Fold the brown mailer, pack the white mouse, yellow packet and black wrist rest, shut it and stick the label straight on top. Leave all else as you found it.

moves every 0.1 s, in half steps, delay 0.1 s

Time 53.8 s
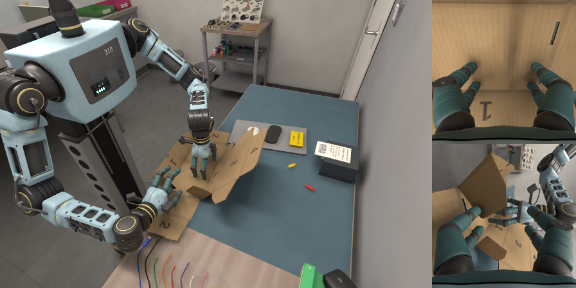C543 R459648367534526590509403524067t519458631i519542631m481542631r481458631e369630345 L482664397500600500535500594083t518550631i519450631m481450631r481550631e472613473

R544490492457500516500t500512500i500488500m500488500r500512500
R540492493455500517500t500512500i500488500m500488500r500512500
R532496494455502517500t500502499i500497499m500497499r500503499 Lt500499500
R522500497455502517500t500509498i500486497m500487497r500514497 Lr500499500
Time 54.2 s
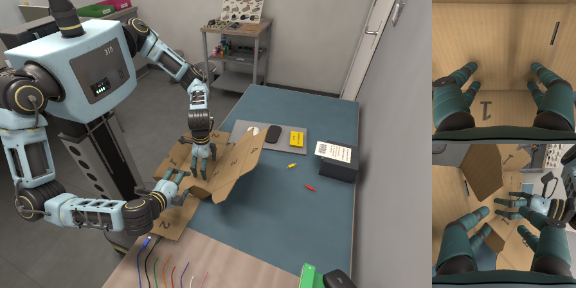C543 R466647365530550581517413547041t519472631i519529631m481530631r481471631e376627339 L482664397500600500535500594083t518550632i519450631m481450631r481550631e472613473

R513504502457502516500t500516495i500476492m500476492r500524492
R506508504457500516500t500503501i500497501m500497501r500503501
R502508506457500516500t500497502i500505502m500504502
R502510506455500517500e530490490
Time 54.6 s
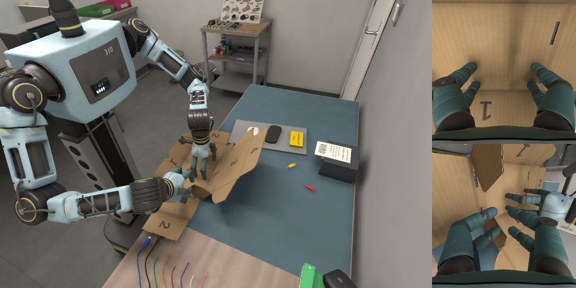C543 R469648365524571566525430567013t519484629i519512627m481513627r481487627e381624334 L482664397500600500535500594083t518550631i519450631m481450631r481550631e472613473

R500510506455500517500
R502510506457500516500r500498500 Lt500500499
R502510506457500516500
R500510506457500516500 Lm500501500
